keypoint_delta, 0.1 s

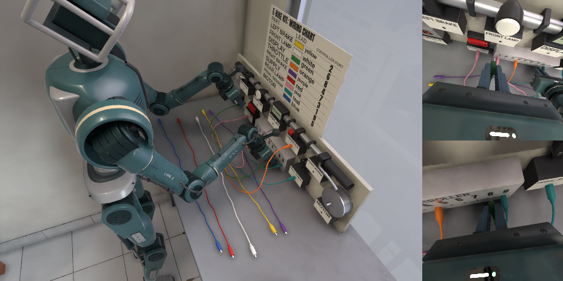R 254 869 769, 57 82 8, 36 -16 -92, 11. L 126 715 962, 53 82 21, 36 1 -93, 11. Base. Camera 908, 0 70 71, 100 0 0

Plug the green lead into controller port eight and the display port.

R506500503504498490496502510 L500500500496500511504500490 B500500500
